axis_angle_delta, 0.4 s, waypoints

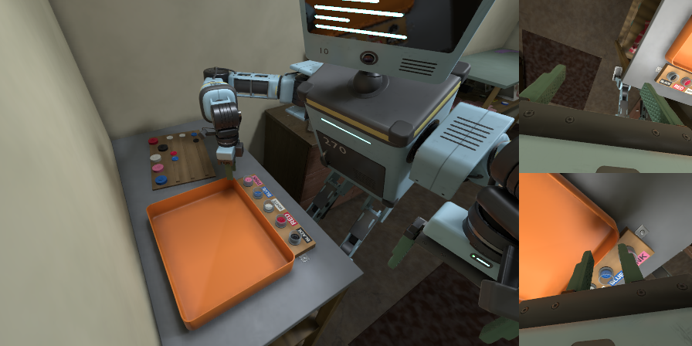R 428 -217 102, -3 2 -100, -71 -71 1, 37. L 460 363 299, 0 1 -100, 0 -100 -1, 110. Base. Camera 748 319 628, -48 -59 -65, -78 62 3

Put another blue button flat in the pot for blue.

right position: 4.2 -14.2 0.0; rotation: -0.06 -0.02 -1.00 21.7
left position: 0.0 0.0 0.0
base: 0.0 0.0 0.0
